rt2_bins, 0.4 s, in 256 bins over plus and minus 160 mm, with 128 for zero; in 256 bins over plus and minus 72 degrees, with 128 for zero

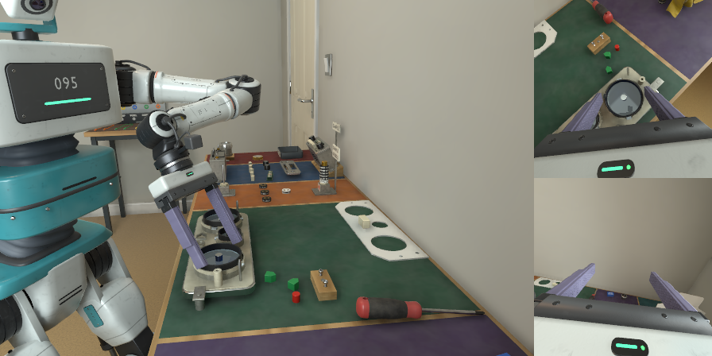R 428 -273 496, 91 41 -7, 42 -90 11, 128. L 413 47 62, 51 -9 -86, -17 -99 0, 98. Base. Camera 737 -504 395, -35 89 -29, 93 36 -3

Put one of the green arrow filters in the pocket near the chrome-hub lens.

0 128 128 128 128 128 128 0 130 129 141 128 128 128 49 128 128 128
